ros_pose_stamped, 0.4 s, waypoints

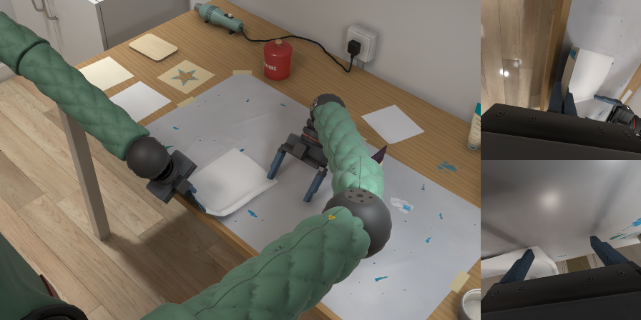R 818 93 18, -67 -5 -74, 2 -100 4, 109. L 610 232 53, 49 0 -87, 87 -1 49, 2. Camera 36 -527 1070, 50 51 -70, 71 -70 0
right_pose: {position: {x: 0.8177, y: 0.0933, z: 0.0183}, orientation: {x: 0.934, y: 0.002, z: -0.357, w: 0.024}}
right_gripper: {position: 0.1092}
left_pose: {position: {x: 0.6101, y: 0.2315, z: 0.0526}, orientation: {x: 0.687, y: 0.681, z: 0.182, w: 0.178}}
left_gripper: {position: 0.0019}

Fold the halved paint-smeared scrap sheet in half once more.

right_pose: {position: {x: 0.8171, y: 0.0934, z: 0.0145}, orientation: {x: 0.935, y: -0.003, z: -0.354, w: 0.033}}
right_gripper: {position: 0.1097}
left_pose: {position: {x: 0.6334, y: 0.2320, z: 0.0634}, orientation: {x: 0.704, y: 0.702, z: 0.078, w: 0.072}}
left_gripper: {position: 0.0000}
